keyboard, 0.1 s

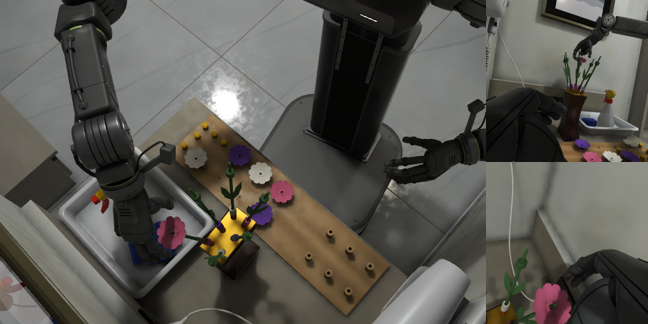R -178 811 220, 29 95 10, -9 13 -99, 66, tips 13 0 105, 20 78 106, 5 79 106, -8 33 56, -18 33 50. L 254 987 419, -82 47 33, 53 40 75, 81, tips 13 11 103, 17 -89 104, 3 -90 106, -11 -90 102, -24 -88 86. Base. Camera 1912, -6 92 38, 100 6 0

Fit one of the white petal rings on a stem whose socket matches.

R> a7 r1 w12
